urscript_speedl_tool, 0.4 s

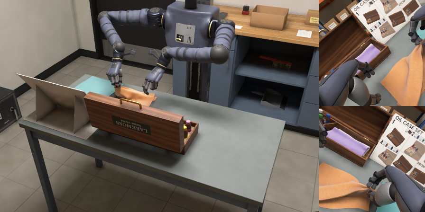R -248 997 1711, 15 98 -11, -43 -3 -90, 2, tips 16 41 122, 24 58 124, 7 58 124, -10 43 56, -22 42 51. L -63 973 1619, -9 100 3, 63 3 77, 50, tips 15 -15 124, 24 -79 125, 7 -79 125, -9 -40 66, -21 -39 60. Base. Camera 1885, -1 56 83, 100 1 0

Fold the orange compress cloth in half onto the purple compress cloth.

speedl(in_tool([-0.040, 0.003, 0.065, 0.00, 0.00, 0.00]), a=5) # right
rq_move(255) # right
set_thumb([0.000, 0.000, 0.000]) # right
set_index([0.000, 0.000, 0.000]) # right
set_middle([0.000, 0.000, 0.000]) # right
set_ring([0.000, 0.000, 0.000]) # right
set_little([0.000, 0.000, 0.000]) # right
speedl(in_tool([0.020, -0.015, 0.039, -0.03, -0.05, 0.22]), a=5) # left
rq_move(123) # left
set_thumb([0.000, 0.000, 0.000]) # left
set_index([0.000, 0.000, 0.000]) # left
set_middle([0.000, 0.000, 0.000]) # left
set_ring([0.000, 0.000, 0.000]) # left
set_little([0.000, 0.000, 0.000]) # left
set_base([0.000, 0.000, 0.000])
